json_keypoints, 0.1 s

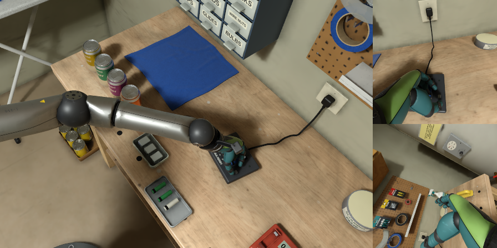R 505 -321 363, 85 51 14, 53 -81 -27, 96, tips 15 -12 123, 21 106 124, 4 106 125, -13 107 122, -28 104 102. L 766 -4 49, 2 -48 -88, -92 -35 17, 17, tips 15 -24 124, 16 -69 126, 6 -44 75, -10 -40 66, -22 -39 59. Camera 417 -272 941, 27 45 -85, 90 -44 5
{"right": {"points": [402.9, -382.5, 345.8, 474.3, -274.7, 378.2, 535.4, -368.3, 347.3], "thumb": [14.9, -12.0, 123.1], "index": [21.1, 105.6, 124.2], "middle": [3.9, 106.3, 125.3], "ring": [-12.6, 106.7, 121.6], "little": [-28.2, 104.3, 102.2]}, "left": {"points": [763.9, 53.4, 154.0, 749.2, -11.0, 52.1, 783.4, 2.1, 45.7], "thumb": [15.0, -24.4, 124.1], "index": [15.5, -69.4, 125.7], "middle": [6.2, -43.7, 74.7], "ring": [-9.7, -40.4, 65.7], "little": [-21.6, -38.6, 59.0]}}

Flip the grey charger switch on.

{"left": {"points": [763.4, 53.4, 152.0, 749.4, -11.1, 50.1, 783.4, 2.2, 43.8], "thumb": [15.2, -25.1, 124.1], "index": [15.4, -69.3, 125.7], "middle": [6.1, -43.6, 75.1], "ring": [-9.7, -40.4, 65.8], "little": [-21.4, -38.6, 59.0]}}
